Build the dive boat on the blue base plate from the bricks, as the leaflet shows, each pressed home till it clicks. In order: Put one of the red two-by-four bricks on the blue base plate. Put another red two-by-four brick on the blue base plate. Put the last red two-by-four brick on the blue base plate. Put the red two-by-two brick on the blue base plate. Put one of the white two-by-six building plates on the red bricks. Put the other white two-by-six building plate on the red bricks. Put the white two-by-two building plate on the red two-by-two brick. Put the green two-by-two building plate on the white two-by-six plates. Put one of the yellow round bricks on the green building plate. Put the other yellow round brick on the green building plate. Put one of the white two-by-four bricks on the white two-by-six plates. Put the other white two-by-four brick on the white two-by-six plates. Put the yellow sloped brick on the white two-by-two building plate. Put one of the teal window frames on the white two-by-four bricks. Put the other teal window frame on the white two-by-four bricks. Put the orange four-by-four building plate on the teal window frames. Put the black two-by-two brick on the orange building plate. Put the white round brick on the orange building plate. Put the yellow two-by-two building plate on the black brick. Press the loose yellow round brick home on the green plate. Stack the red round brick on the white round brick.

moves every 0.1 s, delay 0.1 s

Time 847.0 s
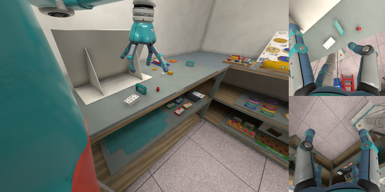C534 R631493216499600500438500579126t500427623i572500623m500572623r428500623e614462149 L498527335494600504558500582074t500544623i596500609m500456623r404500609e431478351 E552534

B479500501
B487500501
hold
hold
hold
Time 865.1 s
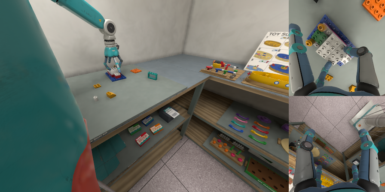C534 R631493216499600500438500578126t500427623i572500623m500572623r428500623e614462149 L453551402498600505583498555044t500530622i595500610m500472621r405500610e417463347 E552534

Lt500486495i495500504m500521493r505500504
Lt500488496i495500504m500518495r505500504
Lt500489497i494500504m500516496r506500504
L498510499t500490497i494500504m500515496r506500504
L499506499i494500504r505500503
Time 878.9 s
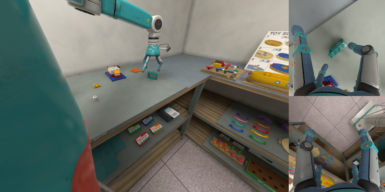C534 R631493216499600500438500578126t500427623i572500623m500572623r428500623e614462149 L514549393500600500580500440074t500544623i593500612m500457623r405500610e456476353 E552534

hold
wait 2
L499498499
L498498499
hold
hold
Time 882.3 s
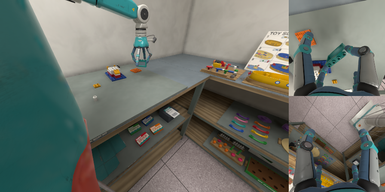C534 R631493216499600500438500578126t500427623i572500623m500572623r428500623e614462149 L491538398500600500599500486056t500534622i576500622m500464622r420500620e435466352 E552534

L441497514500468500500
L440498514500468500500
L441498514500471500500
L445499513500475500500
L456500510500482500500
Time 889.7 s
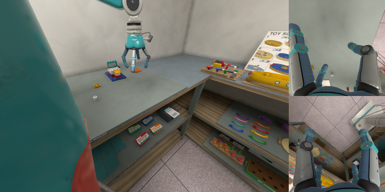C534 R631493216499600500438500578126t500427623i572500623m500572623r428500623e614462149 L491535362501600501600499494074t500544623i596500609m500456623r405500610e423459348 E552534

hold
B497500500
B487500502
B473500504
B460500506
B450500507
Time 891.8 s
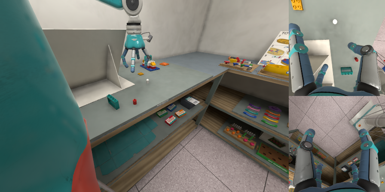C534 R630493216499600500438500578126t500427623i572500623m500572623r428500623e614462148 L491535362501600501600500494074t500544623i596500609m500456623r405500610e423459348 E552534

B444500495
B452500495
B464500495
B477500496
hold
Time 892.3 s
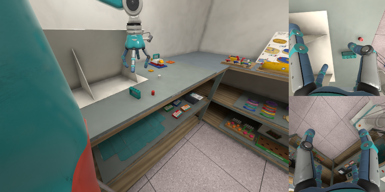C534 R631493216500600500438500579126t500427623i572500623m500572623r428500623e615462149 L491535362501600501600499493074t500544623i596500609m500456623r405500610e424459348 E552534

hold
hold
hold
hold
hold
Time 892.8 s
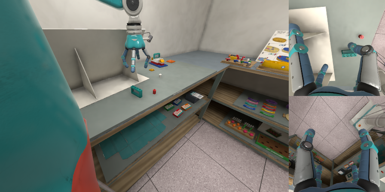C534 R631493216499600500438500578126t500427623i572500623m500572623r428500623e614462149 L491535362501600501600500494074t500544623i596500609m500456623r405500610e423459348 E552534

hold
hold
hold
hold
L499501496500503500500
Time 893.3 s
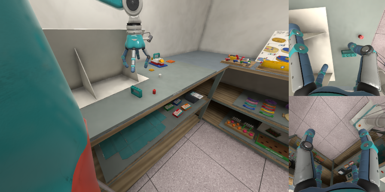C534 R631493216499600500438500578126t500427623i572500623m500572623r428500623e614462149 L491535362501600501600499494074t500544623i596500609m500456623r405500610e423459348 E552534

L500505491500507500500
L500510485500514500500
L500514480500522500500
L499515477500526501500
L499515477500527501500
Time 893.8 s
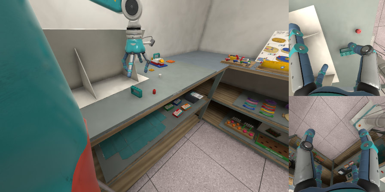C534 R631493216499600500438500578126t500427623i572500623m500572623r428500623e614462149 L491541355501600500595499469074t500544623i596500609m500456623r405500610e423461348 E552534

L500515477500527500500
L500515478500525500500
L500511483500518500500
L499507488500510500500
L499503494500504500500
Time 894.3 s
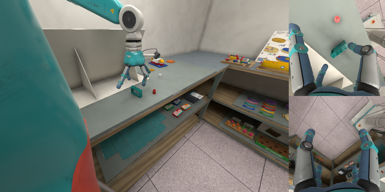C534 R631493216499600500438500578126t500427623i572500623m500572623r428500623e614462149 L491548345500600500575500434074t500544623i596500609m500456623r405500610e425464349 E552534

hold
hold
L499502500500500500500
L499506501
L499512501
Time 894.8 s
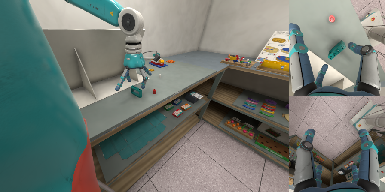C534 R631493216499600500438500578126t500427623i572500623m500572623r428500623e614462149 L491549344500600500573500431074t500544623i596500609m500456623r405500610e425465349 E552534

L499516501500500501500
L499514500
L500509500
hold
L499500499
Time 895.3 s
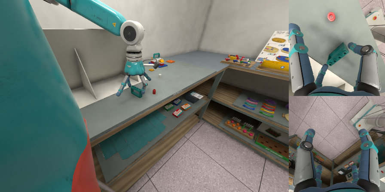C534 R631493216499600500438500578126t500427623i572500623m500572623r428500623e614462149 L491556344499600500573500431074t500544623i596500609m500456623r405500610e427469350 E552534

hold
Lt500492500m500508501r499500499
Lt500496500m500505500
Lt500485497i498500501m500521496r501500500
Lt500495500i500500499m500505500r498500498
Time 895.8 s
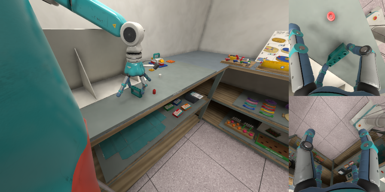C534 R631493216499600500438500578126t500427623i572500623m500572623r428500623e614462149 L491557344499600500573500431065t500539623i596500609m500460623r405500610e427469350 E552534

Lt500498500i501500499
Lt500485496i499500501m500521494r498500498
Lt500473489i497500503m500538482r501500501
Lt500467484i495500504m500544474r504500503
Lt500468485i495500504m500543475r505500504
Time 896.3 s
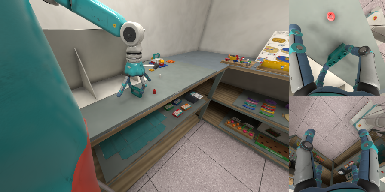C534 R631493216499600500438500578126t500427623i572500623m500572623r428500623e614462149 L491557344499600500573500431057t500535623i594500611m500465623r408500612e427469350 E552534

Lt500467485i495500504m500544475r505500504
L500497499i495500504r505500504
L500493499i494500504
L499487500
L499482500t500468485i494500504m500545474
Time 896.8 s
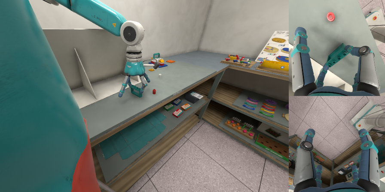C534 R631493216499600500438500578126t500427623i572500623m500572623r428500623e614462149 L491556344499600500573500431056t500535622i587500616m500465622r414500617e427469350 E552534

L500481500i494500503
L500485499
L499490499i496500502
L499495500i495500502
hold
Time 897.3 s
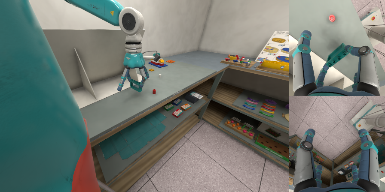C534 R631493216499600500438500578126t500427623i572500623m500572623r428500623e614462149 L491548344499600500573501431056t500535622i579500620m500465622r415500618e425465349 E552534

hold
B501500500
B506500500
B514500500
B522500500
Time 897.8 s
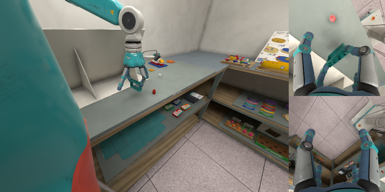C534 R631493216500600500438500578126t500427623i572500623m500572623r428500623e614462149 L491548344500600500573500431056t500535622i576500621m500465622r415500618e425465350 E552534

B528500500
B535500501
B542500501
B548500501
B553500501
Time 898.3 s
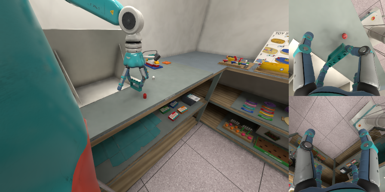C534 R631493216500600500438500579126t500427623i572500623m500572623r428500623e614462149 L491548344500600500573500431056t500535622i576500621m500465622r415500618e425465350 E552534

B558500501
B563500501
B567500501
B569500501
B571500502
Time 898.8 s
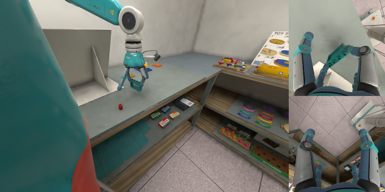C534 R631493216499600500438500578126t500427623i572500623m500572623r428500623e617462151 L491548344499600500573500431056t500535622i576500621m500465622r415500618e428465351 E552534

B573501502
B573501502
B573501501
B572501500
B570501499
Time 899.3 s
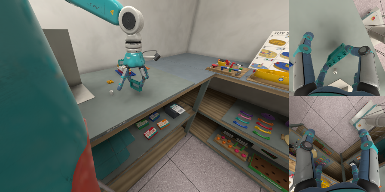C534 R631493216499600500438500578126t500427623i572500623m500572623r428500623e617462151 L491548344499600500573500431056t500535622i576500621m500465622r415500618e428465351 E552534

B567501499
B564501498
B560500498
B555500498
B550500498
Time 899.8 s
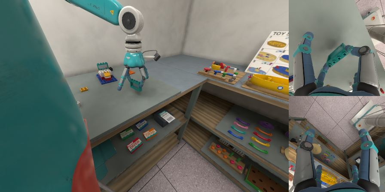C534 R631493216499600500438500578126t500427623i572500623m500572623r428500623e616462150 L491548344499600500573500431056t500535622i576500621m500465622r415500618e427465351 E552534

L499498499500500499500 B544500498
B537500498
B531500498
B524500498
B516500498
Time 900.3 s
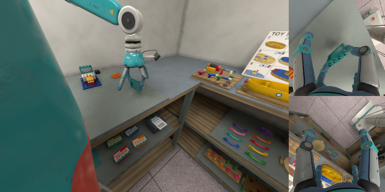C534 R631493216499600500438500578126t500427623i572500623m500572623r428500623e615462149 L491548344500600500573500431056t500535622i576500621m500465622r415500618e425465350 E552534

B509500499
hold
hold
hold
hold
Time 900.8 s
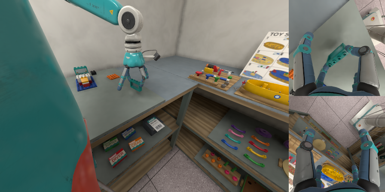C534 R631493216499600500438500579126t500427623i572500623m500572623r428500623e614462149 L491548344500600500573500431056t500535622i576500621m500465622r415500618e425465349 E552534

hold
hold
L499493499500498500500
L498486500500496500500
L493476502500493500500
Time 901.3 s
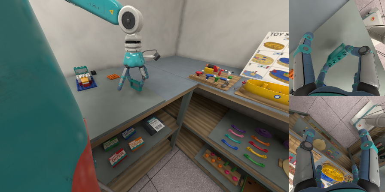C534 R631493216499600500438500578126t500427623i572500623m500572623r428500623e614462149 L491546344500600500574500433056t500535622i576500621m500465622r415500618e424463349 E552534

L487468503500489500500
L479467506500485500500
L471471509500483500500
L462476513500479500500
L454481515500476500500
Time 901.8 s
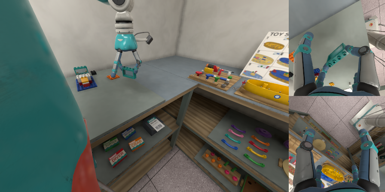C534 R631493216499600500438500578126t500427623i572500623m500572623r428500623e614462149 L482533347500600500586500450056t500535622i576500621m500465622r415500618e414454343 E552534

L448487517500473500500
L445492518500471500500
L444495519500470500500
L443497519500469500500
L443498519500470500500e486486474
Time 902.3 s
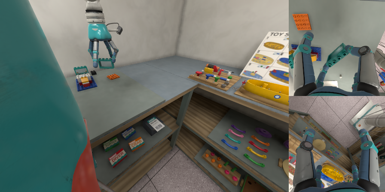C534 R631493216499600500438500578126t500427623i572500623m500572623r428500623e614462149 L456527356500600500600500498056t500535622i576500621m500465622r415500618e399439325 E552534

L444498518501472500500e488490478
L446498518501476500500
L449499517500479501500
L459502513500485501500
L471504509500490500500
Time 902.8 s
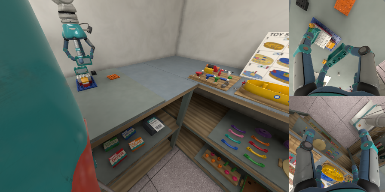C534 R631493216499600500438500578126t500427623i572500623m500572623r428500623e614462149 L425527367500600500587500549056t500535622i576500621m500465622r415500618e394433314 E552534

L484507505500495500500
L494509502
L500507500
hold
L500499499
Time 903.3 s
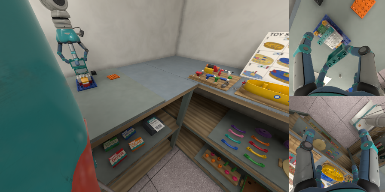C534 R631493216499600500438500578126t500427623i572500623m500572623r428500623e614462149 L419531369500600500584500554056t500535622i576500621m500465622r415500618e395434316 E552534

hold
hold
hold
hold
L501499500
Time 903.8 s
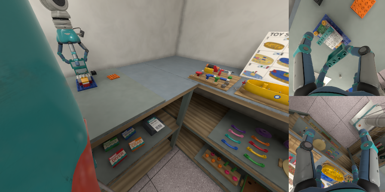C534 R631493216499600500438500578126t500427623i572500623m500572623r428500623e614462149 L419531369500600500584500554056t500535622i576500621m500465622r415500618e394434316 E552534

hold
L500499500500499500500
hold
hold
L498500502
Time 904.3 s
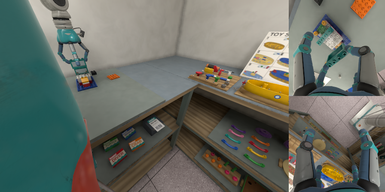C534 R631493216499600500438500578126t500427623i572500623m500572623r428500623e614462149 L419531369500600500584500555056t500535622i576500621m500465622r415500618e395434316 E552534

L497503505
L498510504
L499516502499499500500
L500520500
L500520500
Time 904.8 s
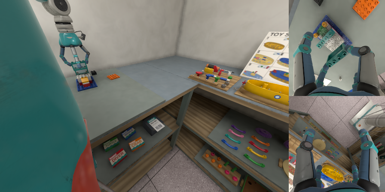C534 R631493216499600500438500578126t500427623i572500623m500572623r428500623e614462149 L418537370500600499583501556056t500535622i576500621m500465622r415500618e396437320 E552534

L500515500
L500509500
L499504499
hold
hold
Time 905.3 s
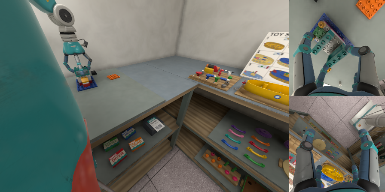C534 R631493216499600500438500578126t500427623i572500623m500572623r428500623e614462149 L418543370500600499583501556056t500535622i576500621m500465622r415500618e397439323 E552534

hold
L500499500500500501500
L500500500
L500501500499501500500
L499502500
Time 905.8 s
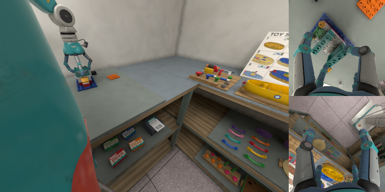C534 R631493216499600500438500578126t500427623i572500623m500572623r428500623e614462149 L419543370499600499583502556056t500535622i576500621m500465622r415500618e397439323 E552534

L500501500500500500500
L500501500
hold
hold
L500503500
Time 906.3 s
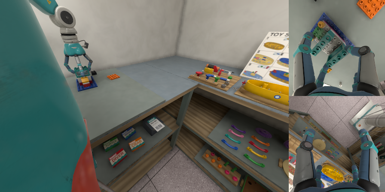C534 R631493216499600500438500578126t500427623i572500623m500572623r428500623e614462149 L419544370499600499583502555056t500535622i576500621m500465622r415500618e398439324 E552534

L500505500
L501507500
L501508500
hold
L500506500t500469487m500545474
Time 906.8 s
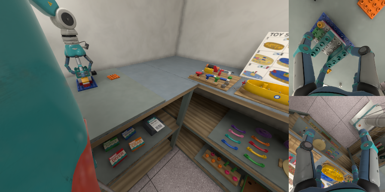C534 R631493216499600500438500578126t500427623i572500623m500572623r428500623e614462149 L419545371498600499583502555056t500534622i576500621m500464622r415500618e398440325 E552534

hold
hold
L500504500
L500502500
L500500500
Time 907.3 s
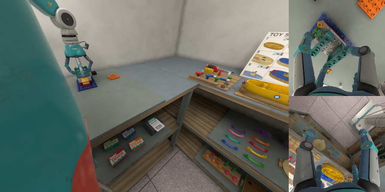C534 R631493216499600500438500578126t500427623i572500623m500572623r428500623e614462149 L419545371499600499583502555056t500534622i576500621m500465622r415500618e398440325 E552534

L500498500t500476491m500536483
Lt500491498m500514497
Lt500501500m500499500
R500499499 Lt500502500m500498500
Lt500503500m500498500
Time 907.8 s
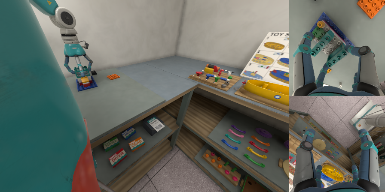C534 R631493216499600500438500578126t500427623i572500623m500572623r428500623e614462149 L419545370499600498583502555060t500536623i576500621m500463623r415500618e398440324 E552534

L500499500t500503500m500497500
Lt500503500i501500499m500497500r499500500
hold
Li508500496r496500497
Lt500501500i513500493
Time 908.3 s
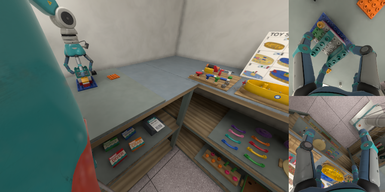C534 R631493216499600500438500578126t500427623i572500623m500572623r428500623e614462148 L419545370499600498583502555067t500540623i576500621m500459623r415500617e398440324 E552534

L500498499t500502500i516500491r491500493
L500493499i512500492
L499485500i508500494r493500494
L499473500i504500497r496500497
L500464500t500497500m500502500r495500495e492490482
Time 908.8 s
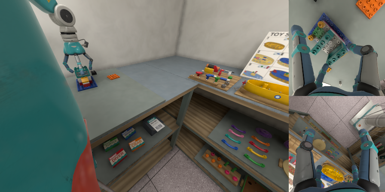C534 R631493216499600500438500578126t500427623i572500623m500572623r428500623e614462148 L419541370499600498583502555069t500542623i592500612m500459623r409500613e397437321 E552534

L503465502t500493500m500511499r496500496e493493485
L509473506500499500500t500497500i502500498m500502500r496500496
L518491514500497500500t500492499i499500500m500513498r497500497
L527508521500496500500t500501501i501500499m500497501
L533523527500495500500t500502501
